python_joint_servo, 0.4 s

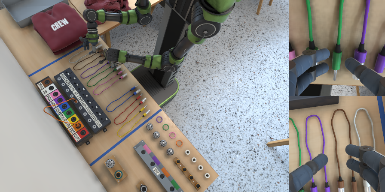R joints 21 -13 122 44 -98 73, 442 -267 900, 40 -5 -91, -5 -100 4, 25, tips 0 -22 146, 12 21 147, -12 21 147. L joints -47 5 87 32 -68 129, 347 -149 788, -7 1 -100, -5 -100 -1, 22, tips 0 20 145, 12 -19 147, -12 -19 147. Torso joints 664. Base. Camera 695 475 2020, -29 -22 -93, -77 63 9
right.servo_j([0.372, -0.231, 2.130, 0.762, -1.710, 1.273])
right.gripper.move(0.025)
right.move_thumb(0.000, -0.022, 0.146)
right.move_index(0.012, 0.021, 0.147)
right.move_middle(-0.012, 0.021, 0.147)
left.servo_j([-0.812, 0.090, 1.519, 0.566, -1.189, 2.258])
left.gripper.move(0.022)
left.move_thumb(0.000, 0.020, 0.145)
left.move_index(0.012, -0.019, 0.147)
left.move_middle(-0.012, -0.019, 0.147)
torso.move(0.664)
base.move(0.000, 0.000, 0.000)

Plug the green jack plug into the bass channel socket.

right.servo_j([0.370, -0.231, 2.130, 0.759, -1.710, 1.273])
left.servo_j([-0.811, 0.096, 1.444, 0.583, -1.130, 2.216])
left.gripper.move(0.011)
left.move_thumb(0.000, 0.016, 0.145)
left.move_index(0.012, -0.012, 0.147)
left.move_middle(-0.012, -0.012, 0.146)
